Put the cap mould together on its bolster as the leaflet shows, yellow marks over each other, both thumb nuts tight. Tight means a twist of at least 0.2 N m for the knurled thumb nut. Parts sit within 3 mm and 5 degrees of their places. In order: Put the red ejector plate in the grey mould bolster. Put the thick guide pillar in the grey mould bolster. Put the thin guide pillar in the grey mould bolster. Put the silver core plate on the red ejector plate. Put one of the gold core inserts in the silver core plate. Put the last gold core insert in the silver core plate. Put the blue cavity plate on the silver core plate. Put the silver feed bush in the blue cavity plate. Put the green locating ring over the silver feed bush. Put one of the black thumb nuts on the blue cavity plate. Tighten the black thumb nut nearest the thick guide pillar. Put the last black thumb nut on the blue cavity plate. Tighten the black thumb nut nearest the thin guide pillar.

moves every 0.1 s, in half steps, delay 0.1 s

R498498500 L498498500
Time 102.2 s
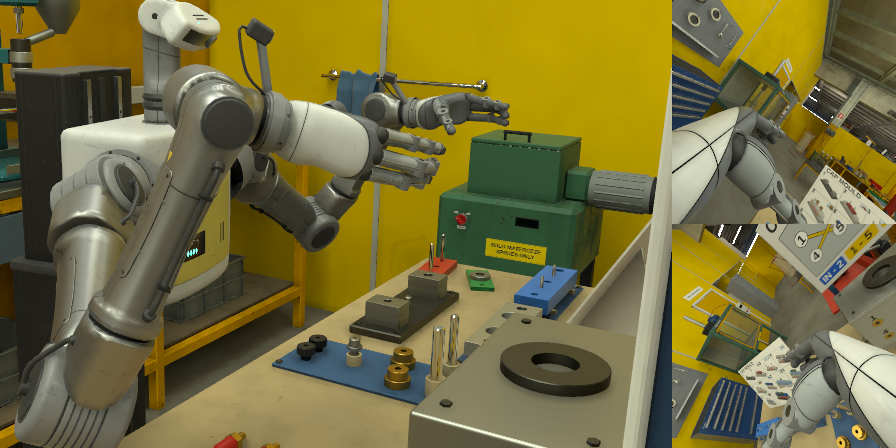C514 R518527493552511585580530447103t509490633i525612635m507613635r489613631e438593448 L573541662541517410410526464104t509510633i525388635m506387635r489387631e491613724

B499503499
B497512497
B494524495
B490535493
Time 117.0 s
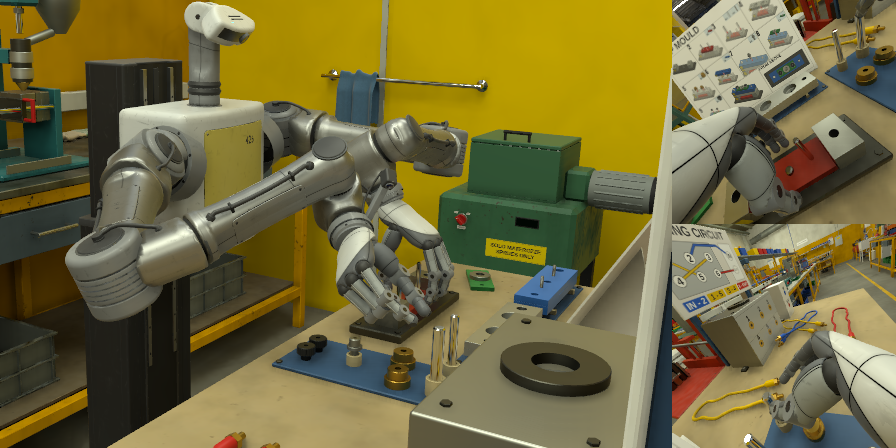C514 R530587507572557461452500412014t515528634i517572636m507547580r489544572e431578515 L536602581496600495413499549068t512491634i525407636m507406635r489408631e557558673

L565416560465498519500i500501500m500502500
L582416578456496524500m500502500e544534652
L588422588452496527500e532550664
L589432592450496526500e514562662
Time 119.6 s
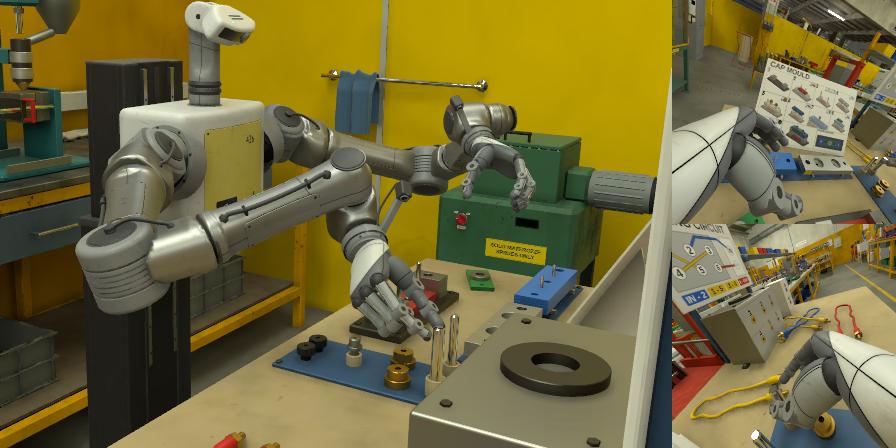C514 R535591504571558460451500413014t515528634i517572636m507547580r489544572e434576515 L574570619465557426410500543071t512493634i525406636m507405635r489405631e559583744

R505504497e504494499
hold
hold
R500496502
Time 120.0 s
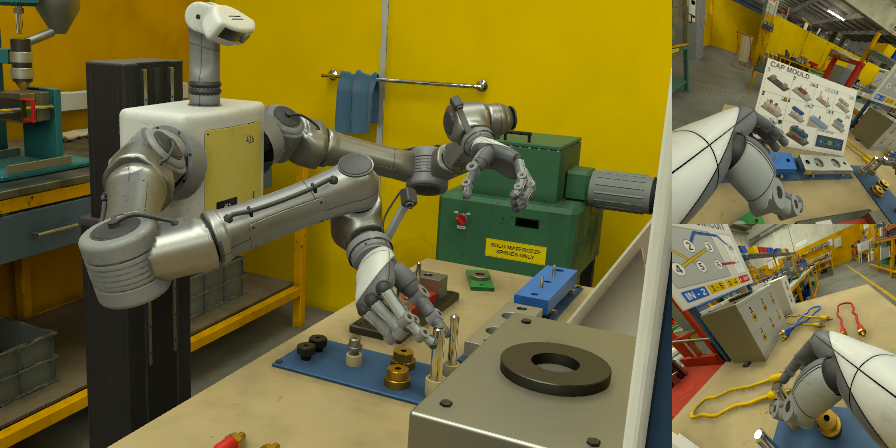C514 R537592503571558460451500413014t515528634i517572636m507547580r489544572e434574515 L574570619465557426410500543071t512493634i525406636m507405635r489405631e559583744

Rt500502500i499497500
R500498502t501506500i500494500
R498500502i500494500e502488498
R498500502t501505500i501493500e504484499
Rt501504500i501494500e504486499
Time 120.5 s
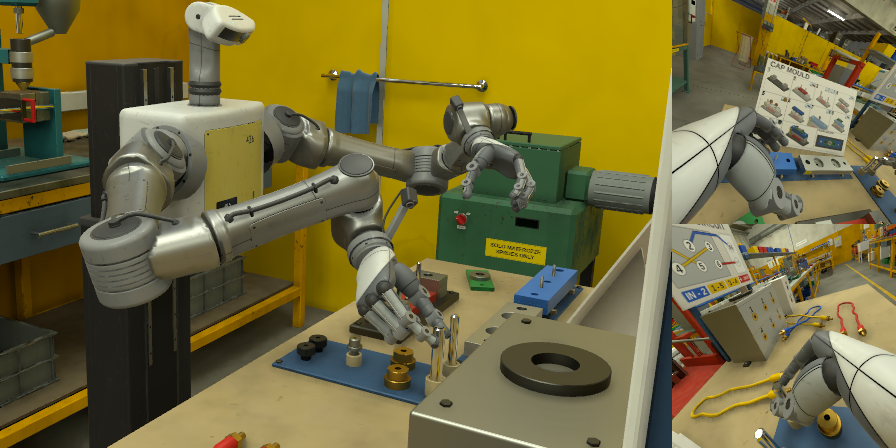C514 R537593503571558460451500413008t516533634i517567636m507547580r489544572e435573515 L574570619465557426410500543071t512493634i525406636m507405635r489405631e559583744

R500500502t501504500i501493500e504488499
Rt500502499i500496498e504486499
R498498502t501508497i501491496m500500498r500500498
Rt501514495i502487494m500500496r500500497e502484498
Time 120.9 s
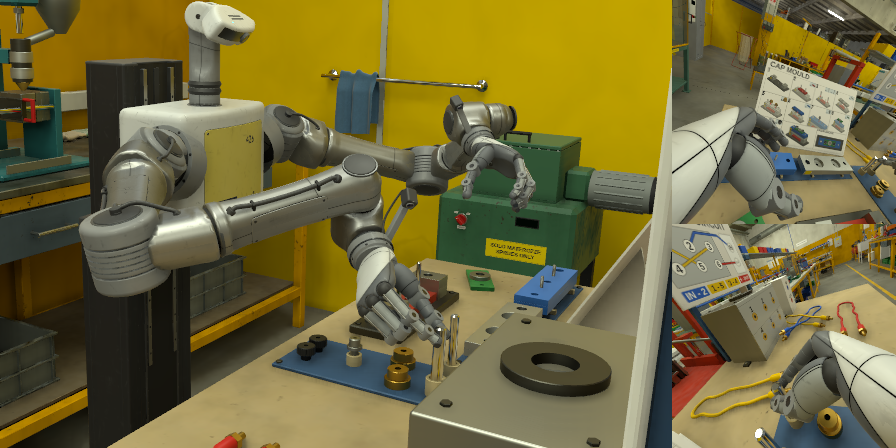C514 R537593503571557460451500413004t516534635i517563637m507547580r489544572e435570514 L574570619465557426410500543071t512493634i525406636m507405635r489405631e559583744

Rt501516495i502487495r500500497
R500494502t501515496m500500497r500500497e506482499
R500484502t501514496m500500497r500500497e508470500
R498468502t501514496m500500497r500500497e504462499
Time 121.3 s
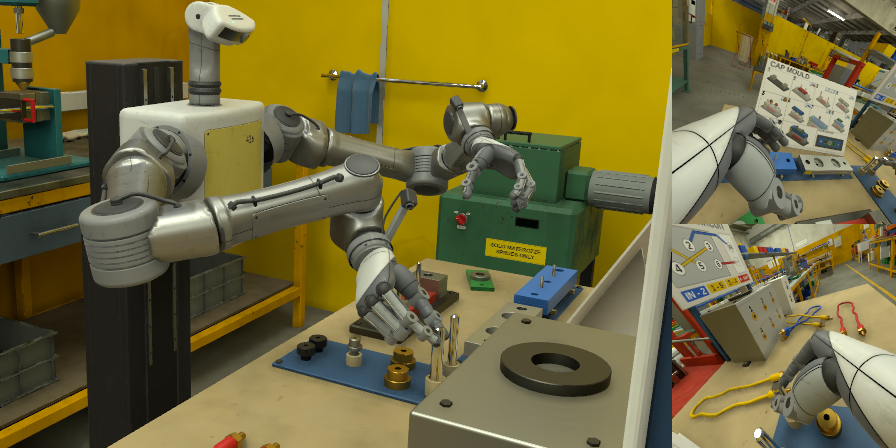C514 R537593503571558460451500413003t516535634i517562635m507547577r489544568e435567514 L574570619465557426410500543071t512493634i525406636m507405635r489405631e559583744

R498454502t501514496m500500497r500500497e504458499
R497446504t501514496m500500497r500501497e506462499
R500432508t501514496m500500497r500501497
R503414517t501514496m500500497r500501497e518456504
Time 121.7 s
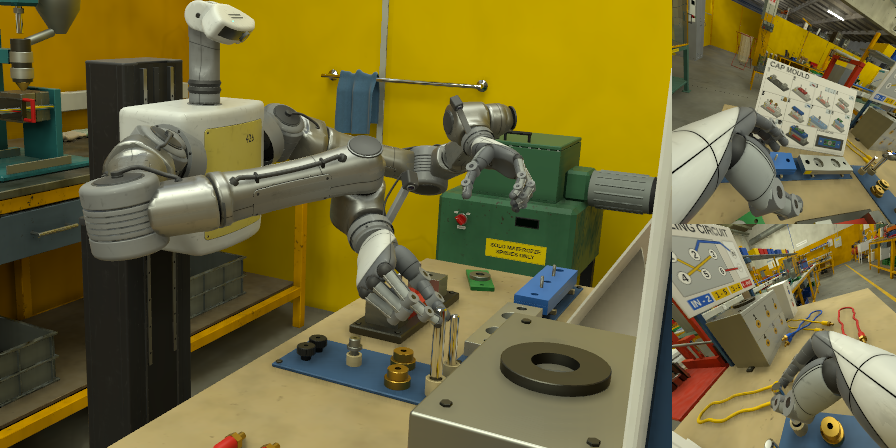C514 R537586503571557460451500413003t516535634i517562635m507547574r489544565e435558514 L574570619465558426410500543071t512493634i525406636m507405635r489405631e559583744

R510402541t501514496m500500497e532424511
R515400564t501514496m500500497r500501498e543404517
R520414590t501514496m500501497e562406527
R522434609t501514496r500502499e574410536 L499496504
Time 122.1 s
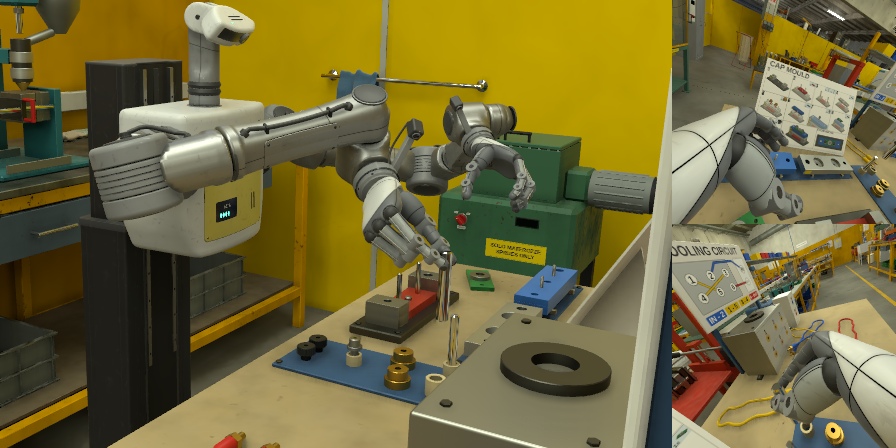C514 R539567511571557460451500413003t516535634i517562635m507548570r489545561e440543516 L574570619465558426410500543071t512493634i525406636m507405635r489405631e559583744

R522460621t501514496e583416544
R521476627t501514496e587416555
R518490630t501514495e591418566
R514502631t501514495i502487496e591426574
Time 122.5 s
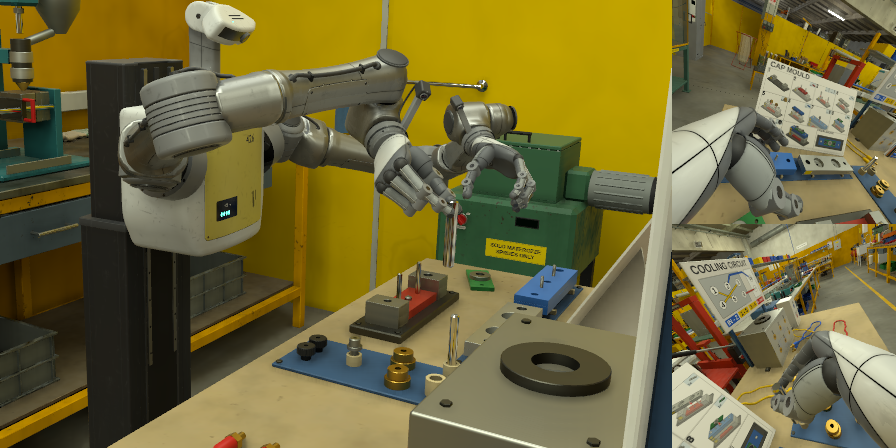C514 R543557535572557460451500413003t516535634i517562635m507549568r489547560e455525524 L574570619465557426410500543071t512493634i525406636m507405635r489405631e559583744

R510512631t501514495e591432584
R506522628t501514496e591440594
R504528628t501514496e590450600
R502536627t501514496e587454612
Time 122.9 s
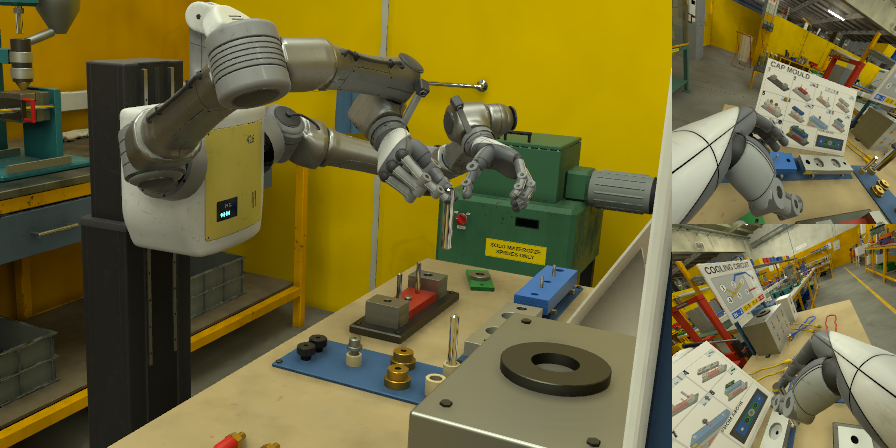C514 R545559561572557459451499413003t516536634i517563636m507548568r489547560e473510542 L574570620465557426410500543071t512493634i525406636m507405635r489405631e559583744

R499544624t501514496e580454627
R496552618t501514496e569456639
R494556601t501514496e556466634
R494558580t501514496e542478621
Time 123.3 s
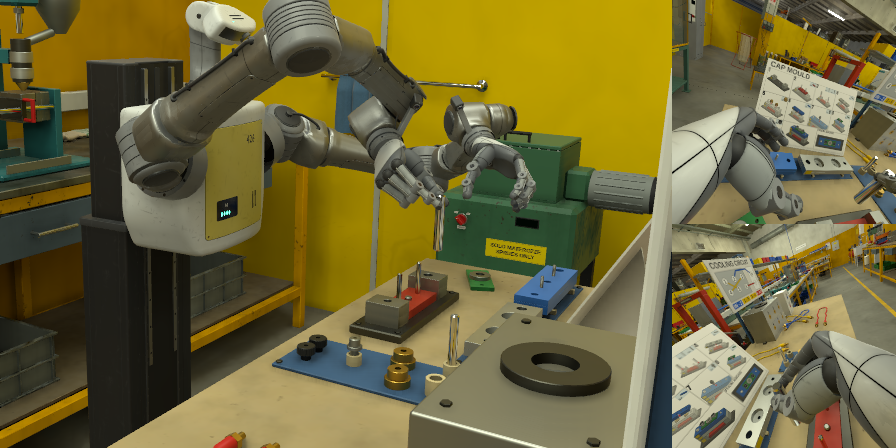C514 R546566584572557459451499413003t516536634i517563636m507548568r489547560e490499568 L575570620465557426410500543071t512493634i525406636m507405635r489405631e559583744

R494552550t501514496e528490590
R495540525t501514496e518498559
R494522509t501514496e510502529
Rt501514496
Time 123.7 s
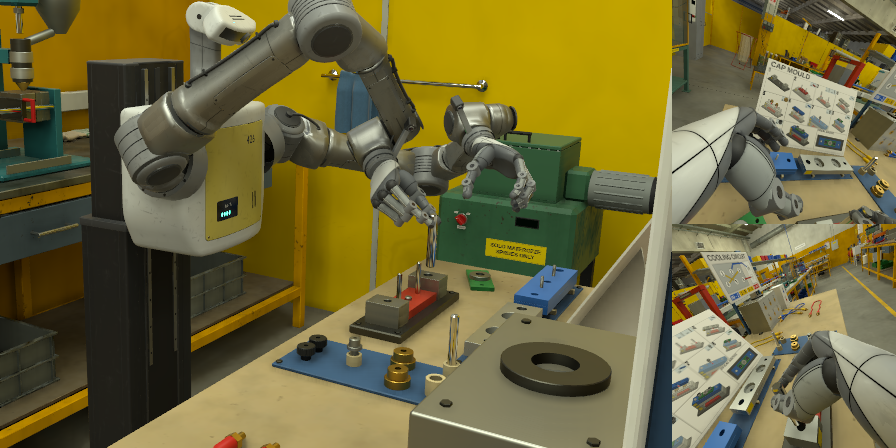C514 R545579599571557459451499413003t516536634i517563636m507548568r489547560e496496589 L575570620465557426410500543071t512493634i525406636m507405635r489405631e559583744

Rt501514496
Rt501513495
Rt501513495
R498498500t501513496
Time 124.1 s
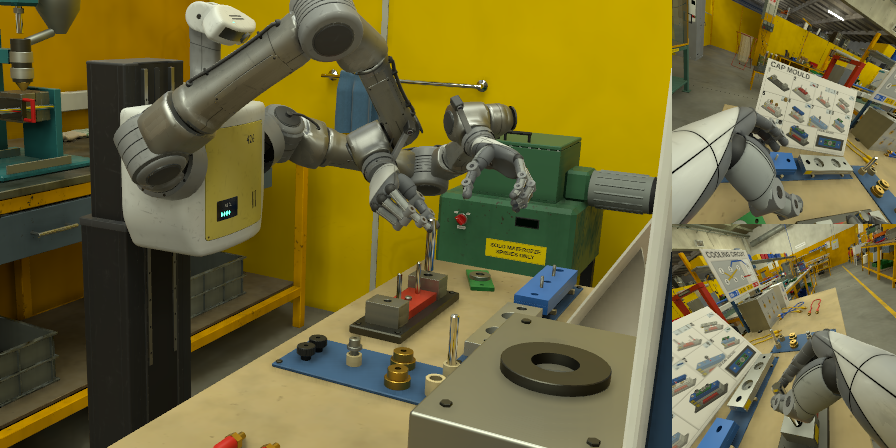C514 R545580600571558460451500413003t516536634i517563636m507548568r489547560e496496590 L574570620465557426410500543071t512493634i525406636m507405635r489405631e559583744

Rt501513496
R496498497t501514496
Rt501514496
Rt501514496
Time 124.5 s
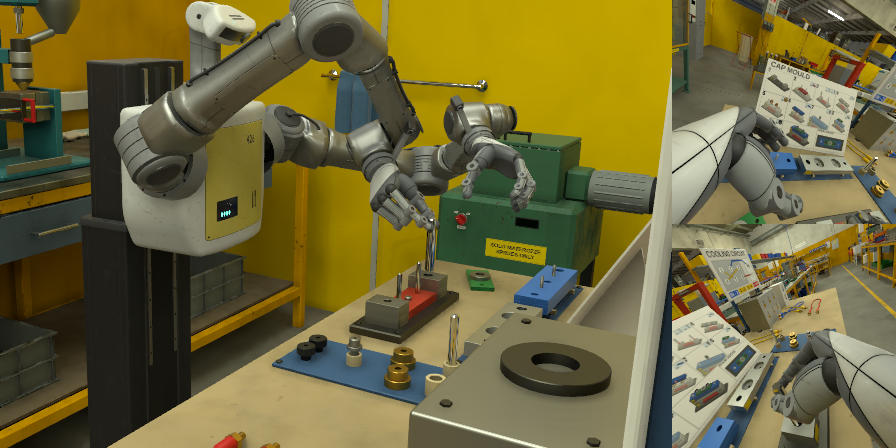C514 R545580600571558460451500413003t516536634i517563636m507548568r489547560e496496590 L575570620465557426410500543071t512493634i525406636m507405635r489405631e559583744

Rt501514496
Rt501514496
R496500499t501514496
R496504497t501514496e502498511
R495506497t501514496e501496516
R496506499t501514495e501498515
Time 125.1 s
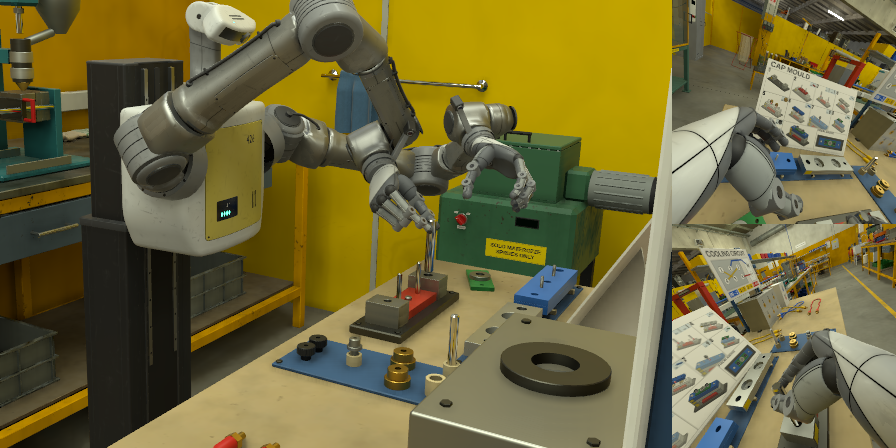C514 R545581599571558460451500413003t516536634i517563636m507548568r489547560e496496590 L575570620465557426410500543071t512493634i525406636m507405635r489405631e559583744

R496508499t500514495e504504509
R496510499500500500500t500514495e506506509
R496510497t500514496e507506507
R496510499t500514496
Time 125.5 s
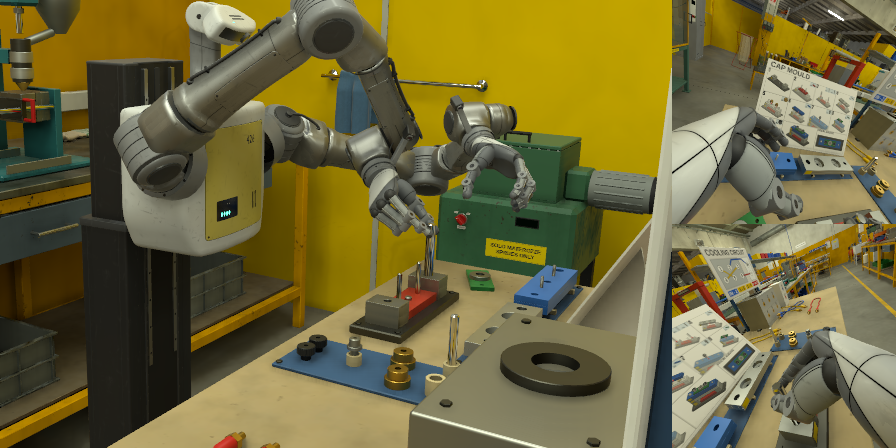C514 R544583599571558460451500413003t516536634i517563636m507548568r489547560e497495593 L575570620465557426410500543071t512493634i525406636m507405635r489405631e559583744

R496510499t500514496
R496510499t500514496
R498510500t500514496
R498510500t500514496
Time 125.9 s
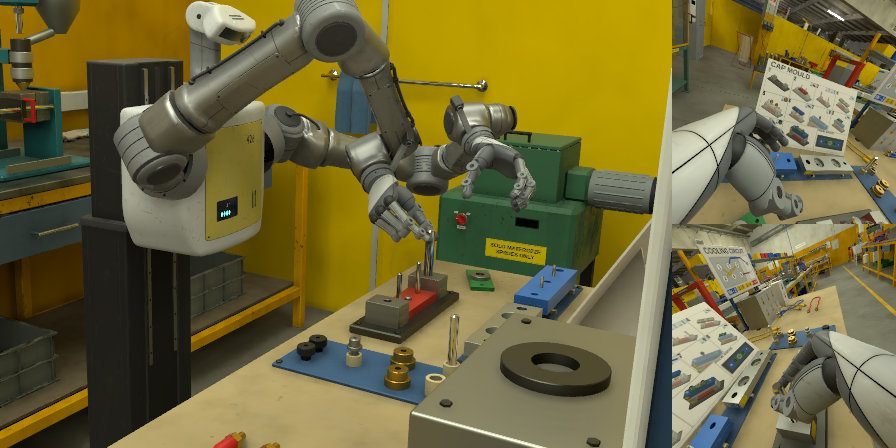C514 R544585599571557460451499413003t516536634i517563636m507548568r489547560e498496594 L575570620465557426410500543071t512493634i525406636m507405635r489405631e559583744

R498510500t500514495
R496508499t500514495
R496508499t500514495
R496510499t500514496
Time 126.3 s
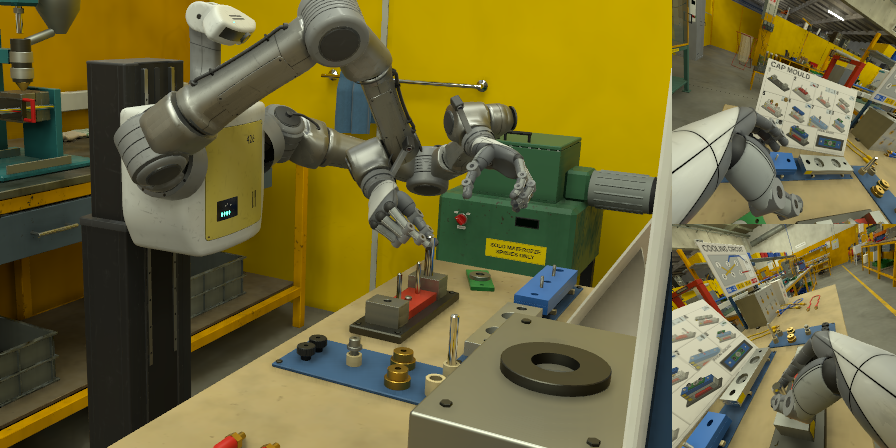C514 R544588599571558460451499413003t516536634i517563636m507548568r489547560e499498594 L575570620465557426410500543071t512493634i525406636m507405635r489405631e559583744

R498510500t500514496
R498510500t500514496
R496508499t500514496
R496504499t500514496
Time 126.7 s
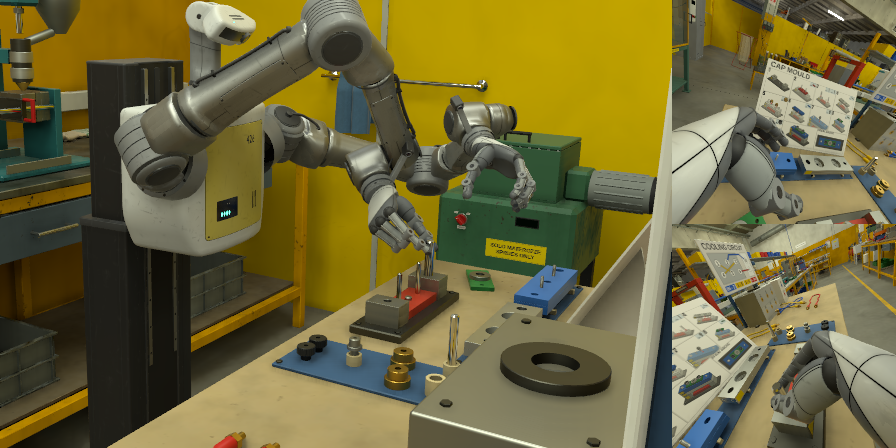C514 R544590599571558460451499413003t516536634i517563636m507548568r489547560e501500595 L575570620465557426410500543071t512493634i525406636m507405635r489405631e559583744

Rt500514496
Rt500514496
Rt500514495
R498500498t500509497i502491497
R498502498t500502499i500498499
Rt500499500i500501500
hold
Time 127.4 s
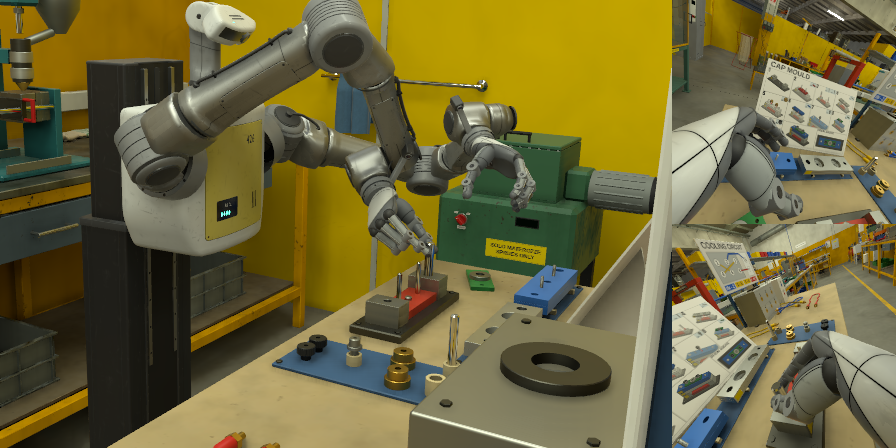C514 R544591599571557460451499413004t516535634i517563636m507548568r489547560e501501595 L574570620465557426410500543071t512493634i525406636m507405635r489405631e559583744

R498492500t500499500i500501500
R498474500i500501500
R496458491t499497500i499504500
R497452467t499494500i499508500m500499505r500498504
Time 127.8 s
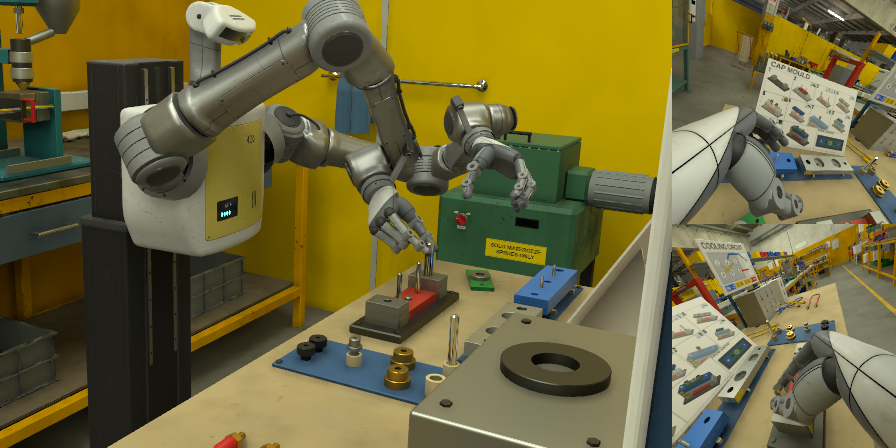C514 R545589599571558460451499413006t516534634i517565636m507548568r489547560e500499594 L575570620465557426410500543071t512493634i525406636m507405635r489405631e559583744

R499456436t499495500i499506500r500497507
R499468398t500498500m500499508r500497507
R496480372m500500505r500499506e447482411
R492490361t500501500m500501504r500500504e445490411
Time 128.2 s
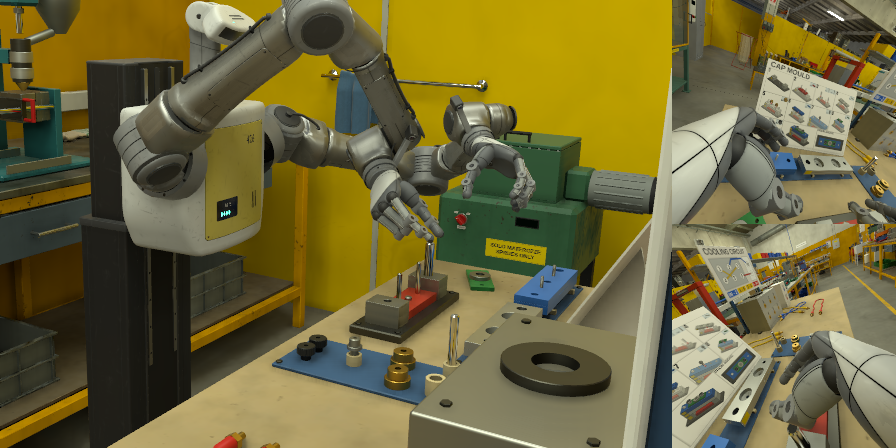C514 R545581587571558460451500413014t515529634i516572636m507547573r489544566e492493583 L574570620465557426410500543071t512493634i525406636m507405635r489405631e559583744

R489496363m500500502r500500503e443500411
R485502364m500500502e441508412
R481508363m500500502e436526397
R477512363m500500502e427546381
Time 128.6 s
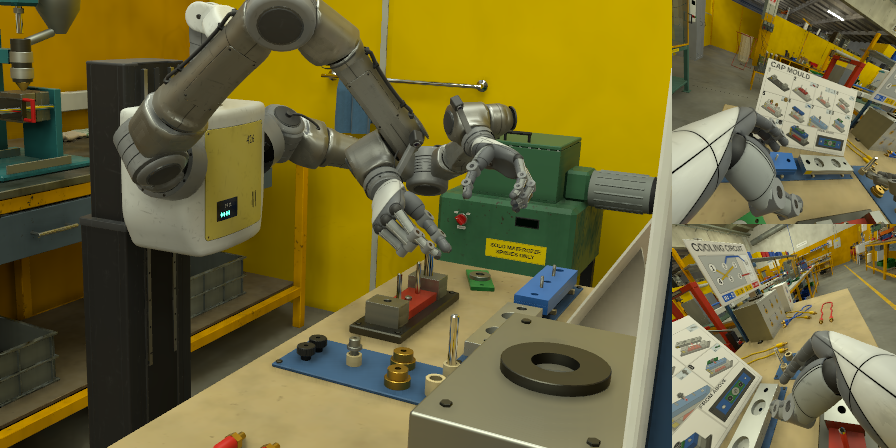C514 R544580558571558460452500413014t515529634i516572636m507547577r489544571e479491564 L574570620465557426410500543071t512493634i525406636m507405635r489405631e559583744

R475514366m500500502e423552388
R472516380m500500502e424554405
R473516403498500498500e437548428
R480516430
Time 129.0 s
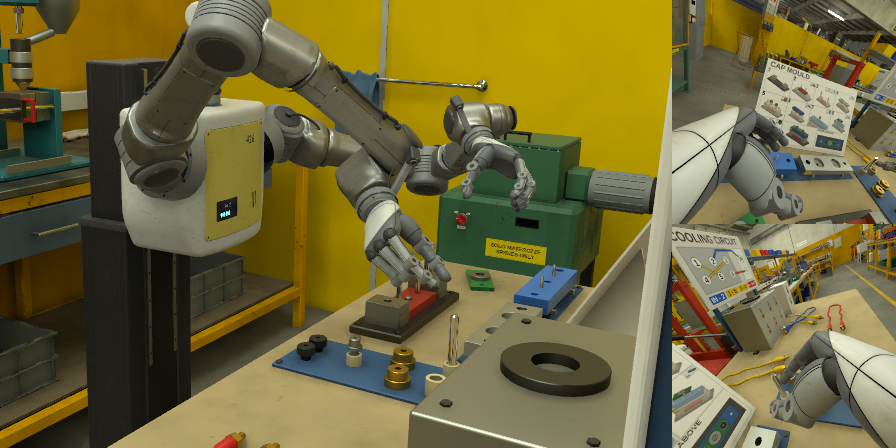C514 R539583530571558460451500413013t515529634i516572636m507547579r489544571e462501541 L574570619465557426410500543071t512493634i525406636m507405635r489405631e559583744

R487512454
R494506480
hold
R498498502
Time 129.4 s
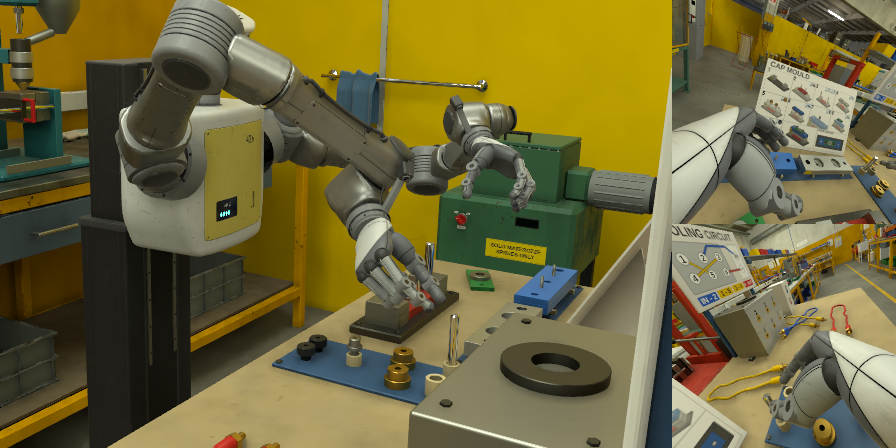C514 R537586519572557460452500412013t515530634i516572636m507547580r489544571e455505534 L574570619465557426410500543071t512493634i525406636m507405635r489405631e559583744

hold
Rt500501500i500499499
R500498502
Ri500499500
R500498502
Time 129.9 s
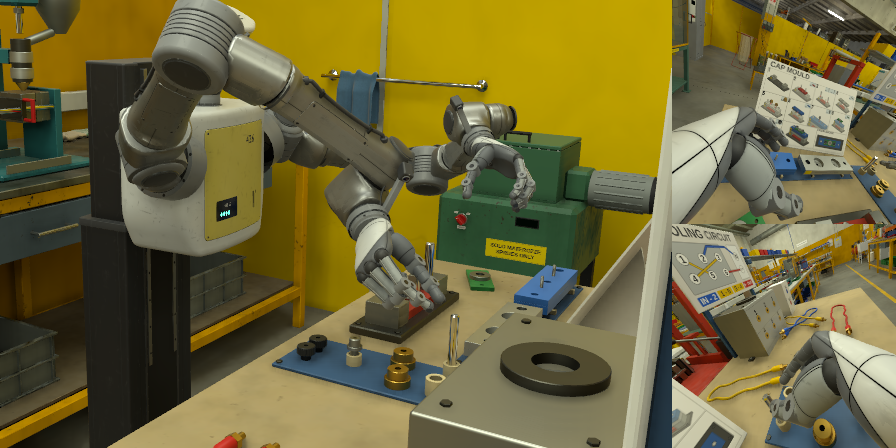C514 R537586519572557460452500413012t515530634i516571635m507547580r489544571e455505534 L574570619465557426410500543071t512493634i525406636m507405635r489405631e559583744

R500500502500502500500
hold
hold
hold
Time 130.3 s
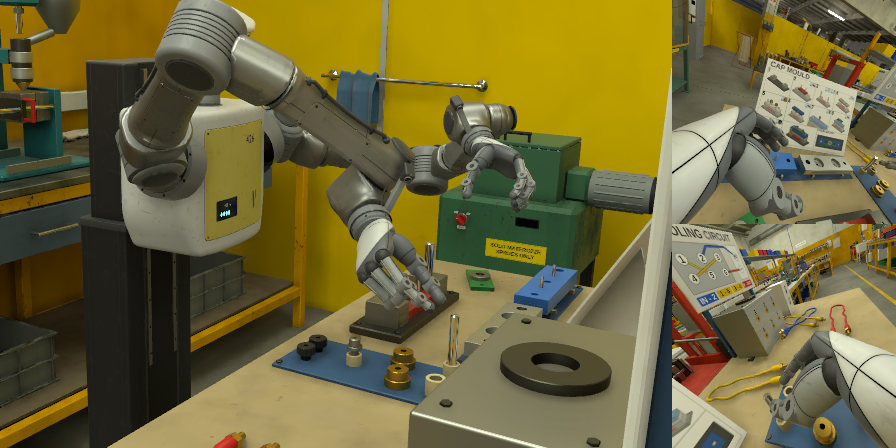C514 R537587520571557460451500413012t515530634i516571636m507547580r489544571e456505534 L574570619465557426410500543071t512493634i525406636m507405635r489405631e559583744

hold
hold
R498496502
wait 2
R505506497
R514512493500498498500
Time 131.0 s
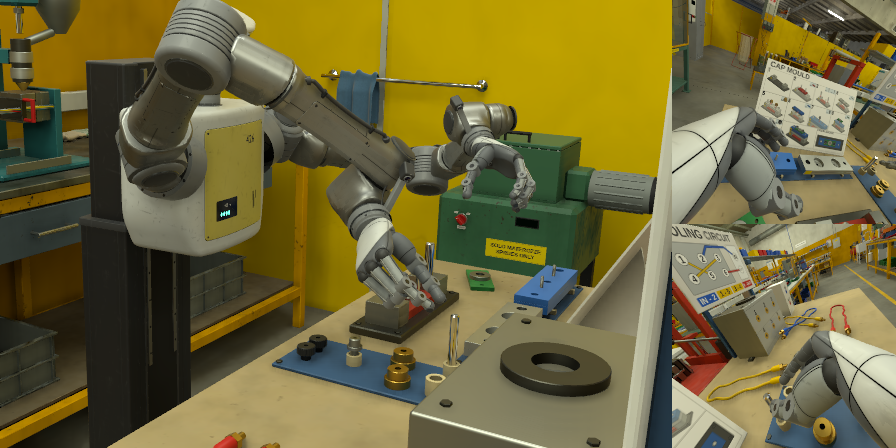C514 R537586520571557460451500413012t515530634i516571636m507547580r489544571e456505534 L574570619465557426410500543071t512493634i525406636m507405635r489405631e559583744

R521520488
R526522485
R521518486
R514512493
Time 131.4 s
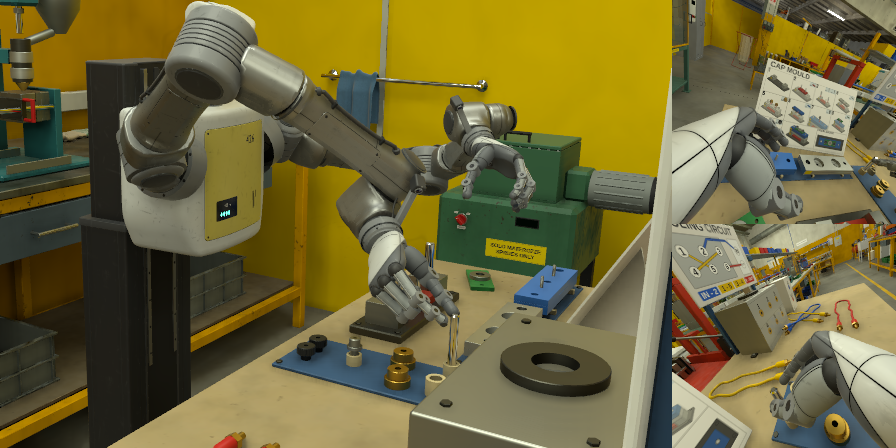C514 R542591517572557460451500413012t515530634i516571636m507547580r489544571e460508534 L574570619465557426410500543071t512493634i525406636m507405635r489405631e559583744

R507506497
hold
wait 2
Rt500503500i500496500
Rt501504500i501494500
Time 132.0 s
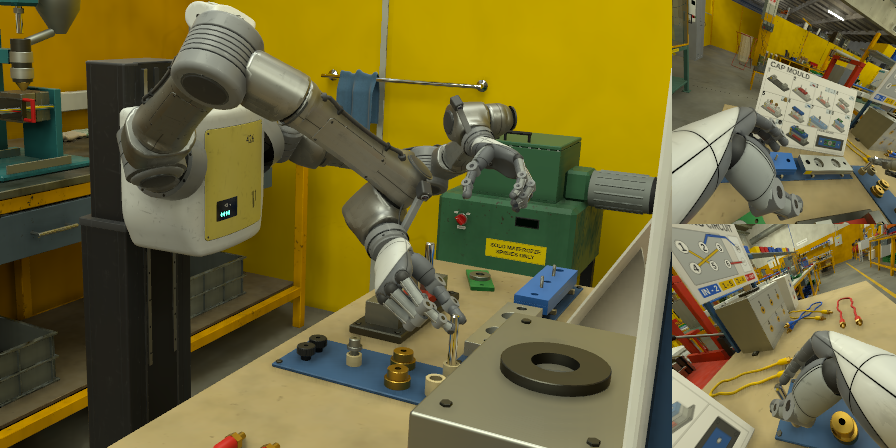C514 R544592516572557460452500413012t515530634i516571636m507547580r489544571e462510534 L574570619465557426410500543071t512493634i525406636m507405635r489405631e559583744

R498500502t501504500
Rt501504500i501494500
R498500502t500504500i500494500
Ri500494500
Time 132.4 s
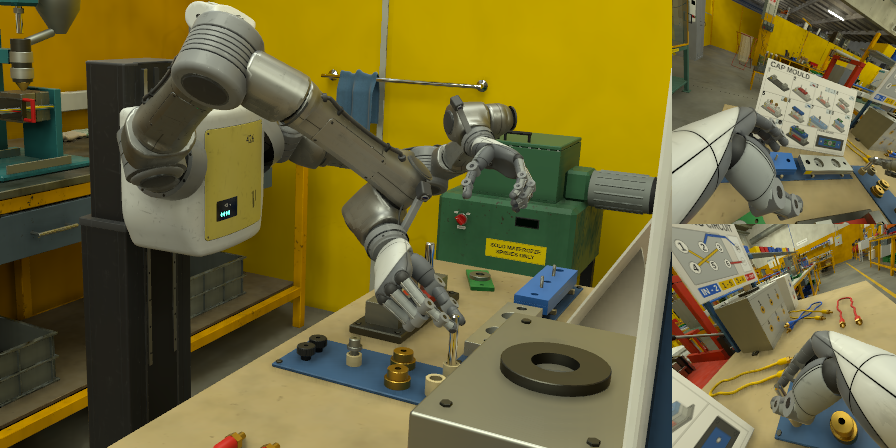C514 R544593516572557460452500413005t516535634i517565636m507547580r489544571e462510534 L574570619465557426410500543071t512493634i525406636m507405635r489405631e559583744

Ri500495500
Rt500505499i501494498m500500499
Rt501510497i502489496m500500497r500500497
R498496500t501515495i502486494m500500496
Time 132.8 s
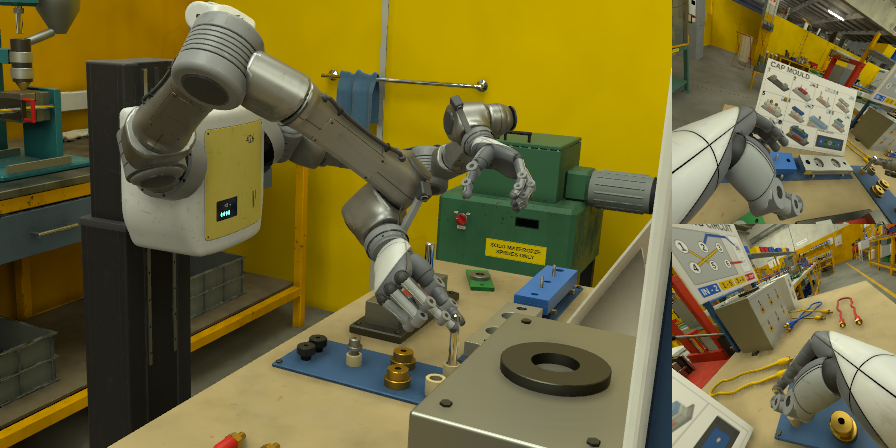C514 R544593516572557460452500413002t516536635i517561636m507547580r489544571e462510534 L574570619465557426410500543071t512493634i525406636m507405635r489405631e559583744

R498484500t501515495r500500497
R498470502t501516495i502485494m500500497r500500497
R498456502t501515495m500500497r500500497
R496450507t501515495m500500497r500500497
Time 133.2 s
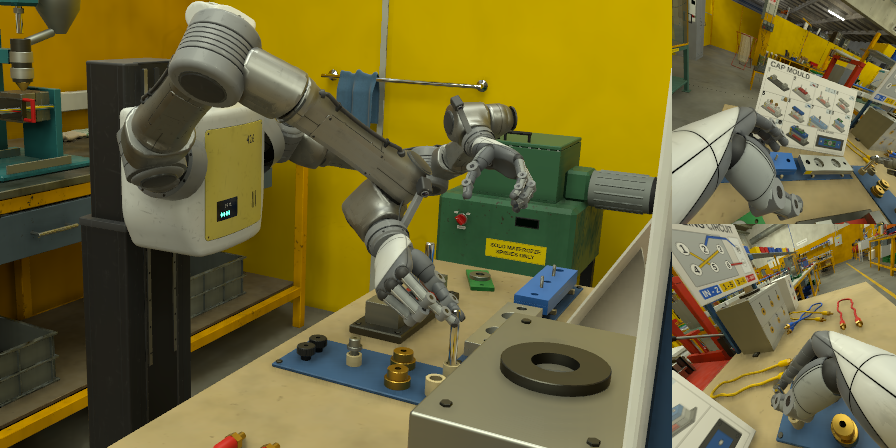C514 R544590516572557460452500413000t516537634i517560636m507547576r489544567e460509534 L574570619465557426410500543071t512493634i525406636m507405635r489405631e559583744

R487452532500506500500t501515495m500500497r500501497e498472518
R476460565500510500500t501515495m500500497r500501497e518470530
R465470599500514500500t501515495m500500497r500501497
R457480618500518500500t501515496m500500497
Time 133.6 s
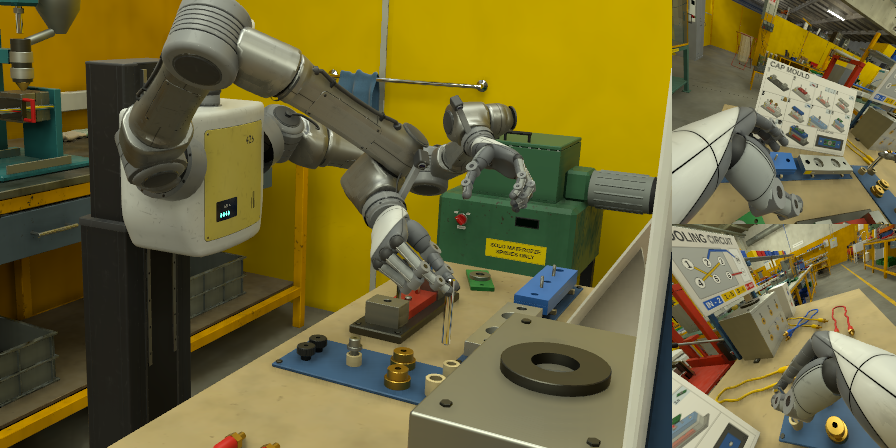C514 R541581522571557458449501414000t516537634i517560636m507547572r489545563e459503537 L574570619465557426410500543071t512493634i525406636m507405635r489405631e559583744

R453488627500520500500t501515496m500500497r500501498
R456494626500520502500t501515495m500501498
R458500616500518502500t501515495i503485495m500501498r500502499e578482577
R461506600500516500500t501515495e570476586
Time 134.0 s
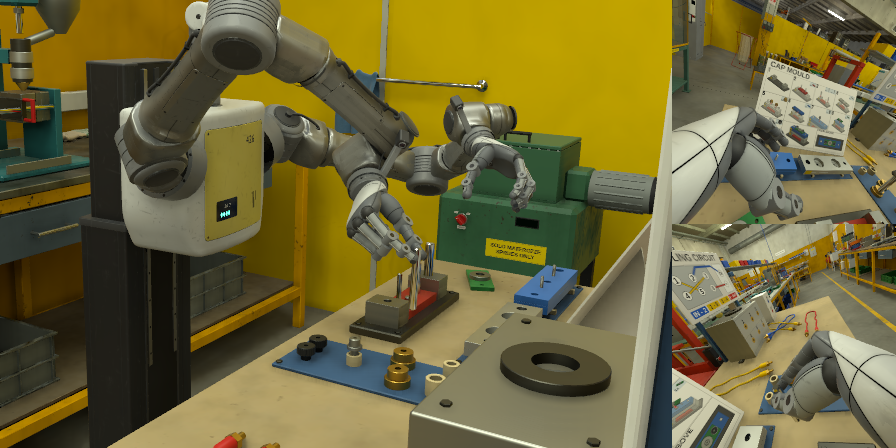C514 R531578547565557449438501422000t516537634i517560636m507548569r489546561e470499548 L574570620465557426410500543071t512493634i525406636m507405635r489405631e559583744

R470510576500512500500t501515495e554478576
R480512549500508500500t501515495i502485494e538486561
R487508524t501515495e521492535
R493502507502502502500t501515495e508498512
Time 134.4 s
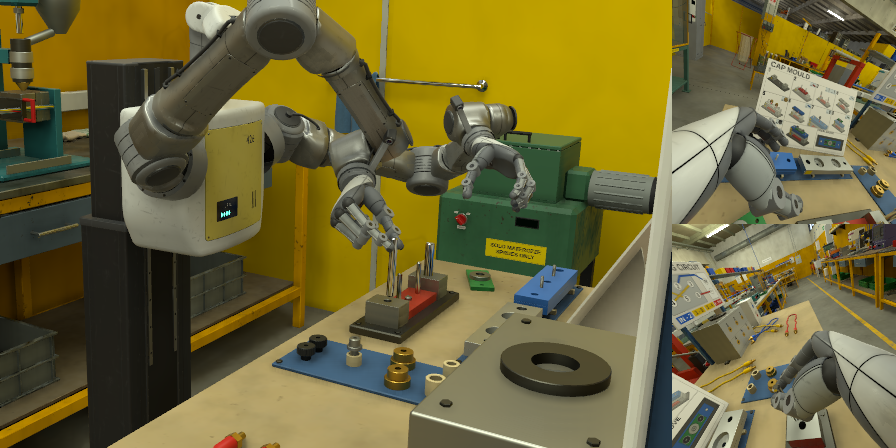C514 R525579562560556444432500427001t516538634i518560636m507549567r489547560e481494564 L574570620465557426410500543071t512493634i525406636m507405635r489405631e559583744

R496500499t501515495
Rt501515495
Rt501515495
Rt501515495
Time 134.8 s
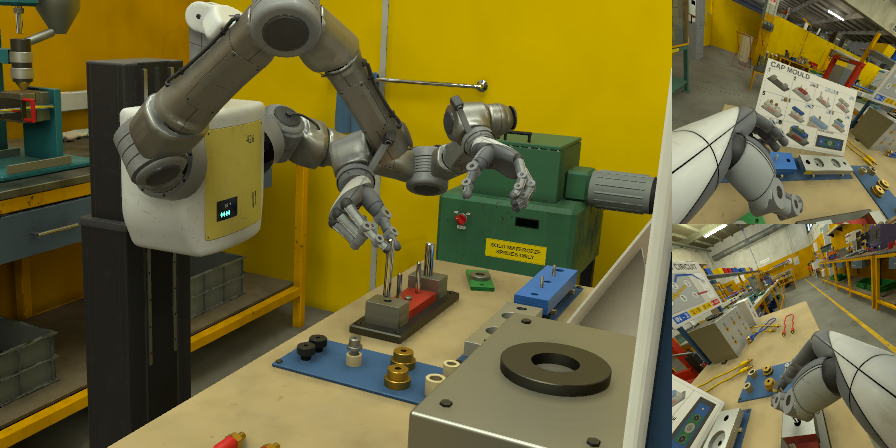C514 R524580564559557443431500428001t516538634i518560636m507549567r489547560e482493565 L574570620465557426410500543071t512493634i525406636m507405635r489405631e559583744

R496500499t501515495
R495502497500500498500t501515495
R495506497t501515495
R496508497t501515495
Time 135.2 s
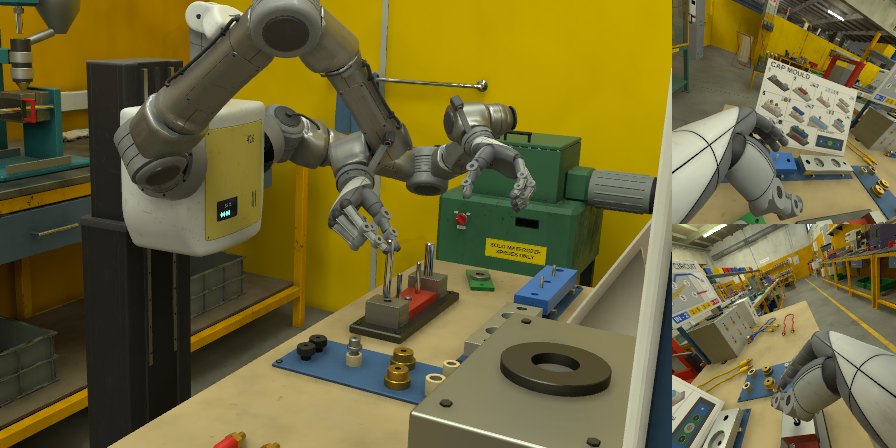C514 R524581564559557443431501428001t516538634i518560636m507549567r489547560e482493565 L574570620465557426410500543071t512493634i525406636m507405635r489405631e559583744

R498510500t501515495
R498510500t501515495
R498510502t501515495
R498498500t501515495
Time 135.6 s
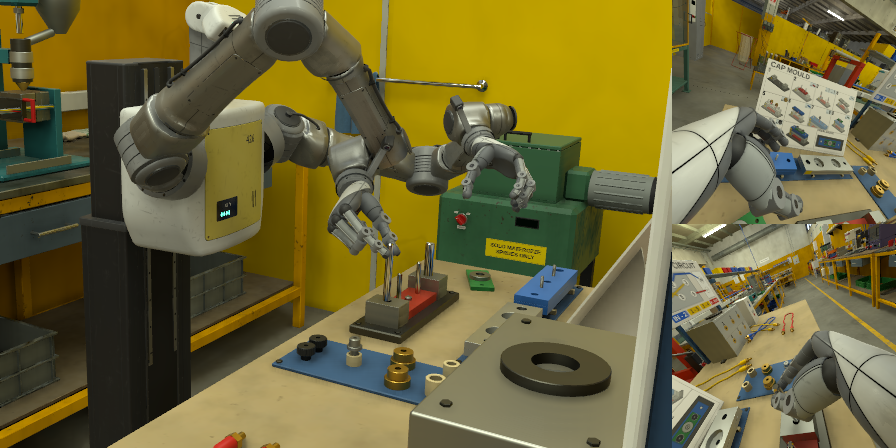C514 R524582564560557443431501428001t516537634i518560636m507549567r489547560e483495565 L574570620465557426410501543071t512493634i525406636m507405635r489405631e559583744

Rt501515495
Rt501515495
Rt501515495
Rt501515495
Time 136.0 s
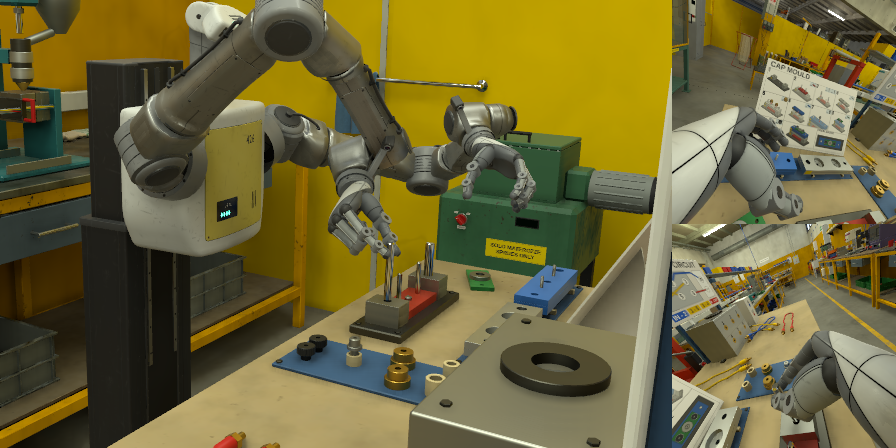C514 R524582564559557443431501428001t516537634i518560636m507549567r489547560e483495565 L574570620465557426410500543071t512493634i525406636m507405635r489405631e559583744

Rt501515495
R498496500t501515495
R498492498t501515495
R497490495t501515495
Rt501515495
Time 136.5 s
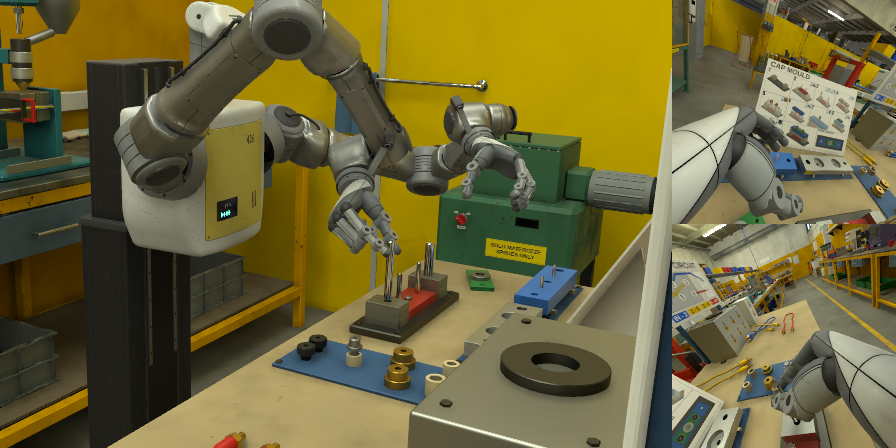C514 R524581564559557443431501428001t516537634i518560636m507549567r489547560e483494565 L575570620465557426410500543071t512493634i525406636m507405635r489405631e559583744

Rt501515495
Rt501515495
Rt501515495i502486495
Rt501515495
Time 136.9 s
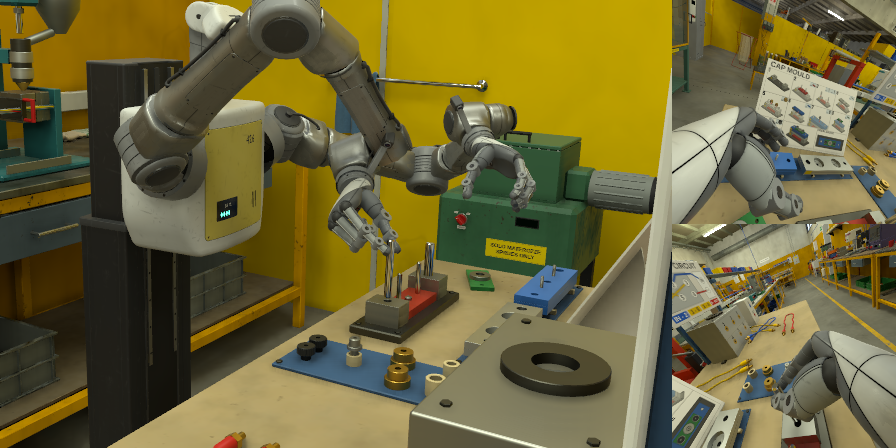C514 R524581563559557443431500428001t516537634i518560636m507549567r489547560e482494565 L574570620465557426410500543071t512493634i525406636m507405635r489405631e559583744

Rt501515495
Rt501515495
Rt501515495
Rt501515495
Rt501515495
Rt501515495
Rt501515495
R496502499502500500500t501515495
R496504499t501515495
R498506502t501515495
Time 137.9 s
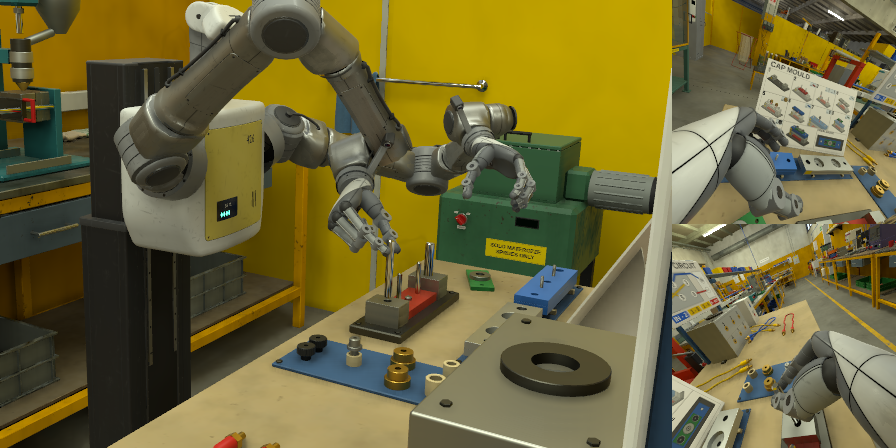C514 R524581563559557443431501428001t516538634i517560636m507549567r489547560e482494564 L574570620465557426410500543071t512493634i525406636m507405635r489405631e559583744

R498508502t501515495
R498510500t501515495
R496510499t501515495
R496510499t501515495
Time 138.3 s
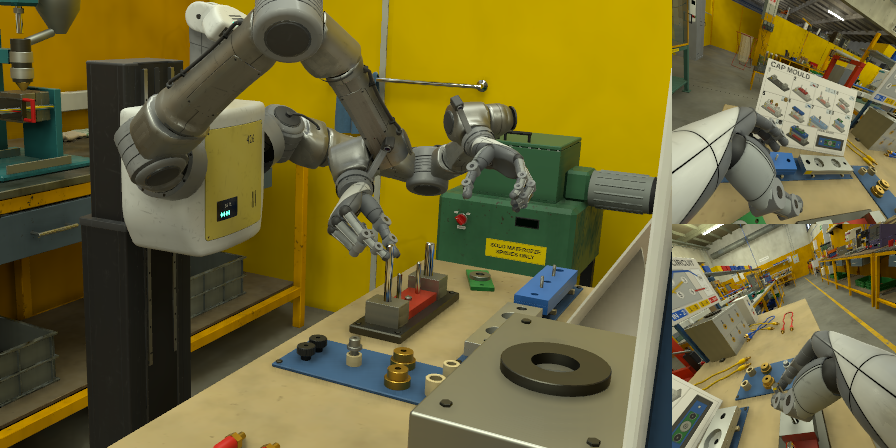C514 R524583563559558444431501428001t516538634i517560636m507549567r489547560e483495564 L574570620465557426410500543071t512493634i525406636m507405635r489405631e559583744

R498510502t501515495
R498510500t501515495
R498510500t501515495
R496510499t501515495
